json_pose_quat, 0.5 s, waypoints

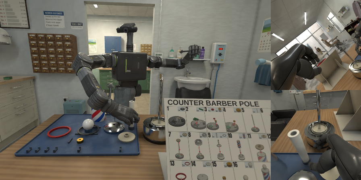R 504 -226 89, -49 41 -77, 64 77 0, 46, tips 15 16 124, 23 78 125, 6 78 125, -10 40 66, -21 39 60. L 443 268 426, 48 -51 -71, -39 60 -69, 16, tips 15 -31 124, 21 -62 125, 4 -62 126, -12 -62 122, -28 -65 109. Base. Camera 1103 -502 397, -87 45 -22, 45 89 2
{"right": {"position": [0.504, -0.226, 0.089], "rotation": [0.321, -0.320, -0.884, -0.115], "gripper": 0.046, "thumb": [0.015, 0.016, 0.124], "index": [0.023, 0.078, 0.125], "middle": [0.006, 0.078, 0.125], "ring": [-0.010, 0.040, 0.066], "little": [-0.021, 0.039, 0.060]}, "left": {"position": [0.443, 0.268, 0.426], "rotation": [0.161, -0.287, 0.880, -0.342], "gripper": 0.016, "thumb": [0.015, -0.031, 0.124], "index": [0.021, -0.062, 0.125], "middle": [0.004, -0.062, 0.126], "ring": [-0.012, -0.062, 0.122], "little": [-0.028, -0.065, 0.109]}, "base": [0.000, 0.000, 0.000]}

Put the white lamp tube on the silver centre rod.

{"right": {"position": [0.473, -0.201, 0.076], "rotation": [0.325, -0.319, -0.883, -0.117], "index": [0.023, 0.077, 0.125], "ring": [-0.010, 0.040, 0.065], "little": [-0.021, 0.039, 0.059]}, "left": {"position": [0.442, 0.268, 0.426], "index": [0.021, -0.063, 0.126], "middle": [0.004, -0.063, 0.126]}}
